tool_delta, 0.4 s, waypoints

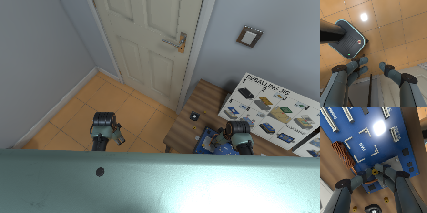R 317 824 184, 0 100 0, -82 0 -57, 5, tips 0 -12 145, 12 10 146, -12 10 147. L -225 790 199, -3 100 -3, -62 1 78, 24, tips 0 21 145, 12 -20 147, -12 -20 146. Base. Camera 872, 0 90 44, 100 0 0

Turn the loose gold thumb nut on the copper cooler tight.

R501501499500500606495t500508497i500493497m500493497 L500500500500500500501t500500500i500500500m500500500
